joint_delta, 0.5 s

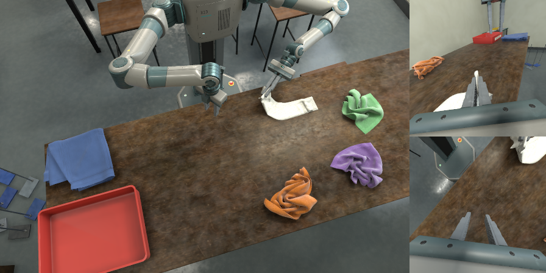R joints 103 35 -89 106 -78 95 -54, 570 -150 192, 0 0 -100, 82 58 0, 42. L joints 41 71 -63 140 -145 23 -148, 507 148 97, 56 -75 -36, -80 -60 0, 6. Torso joints 715. Base. Camera 1141 -300 1238, -40 7 -91, 27 96 -4

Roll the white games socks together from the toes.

L531527515476540469505501 B500500500
